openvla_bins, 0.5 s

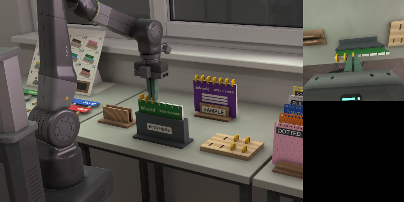R 6 -16 1706, 7 94 33, 81 14 -57, 4. Camera 704, -7 -94 -33

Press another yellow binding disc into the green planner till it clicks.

128 118 124 128 128 128 42
